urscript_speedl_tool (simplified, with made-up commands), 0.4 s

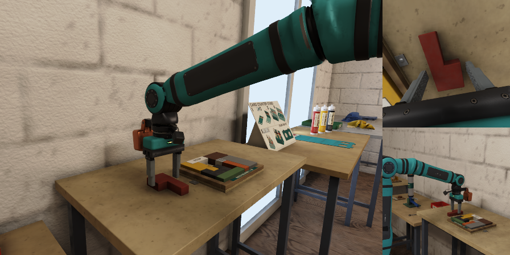R -71 250 592, 0 100 0, -72 0 -70, 75. Camera 1132, 0 17 98, 100 -3 0

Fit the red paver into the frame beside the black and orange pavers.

speedl(in_tool([0.000, 0.000, 0.000, 0.00, 0.00, 0.00]), a=5)
rq_move(173)
